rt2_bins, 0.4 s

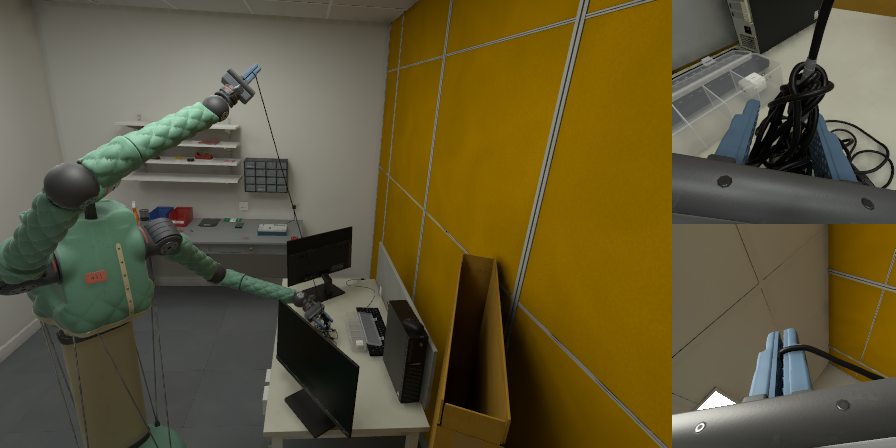R 446 484 1313, 13 74 66, 51 52 -68, 3. L 494 871 99, 95 4 -31, -6 -95 -31, 44. Camera 1577 -397 1236, -60 73 -33, 76 65 4

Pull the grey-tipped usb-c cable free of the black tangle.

0 127 123 144 128 128 128 255 129 128 128 127 128 128 146
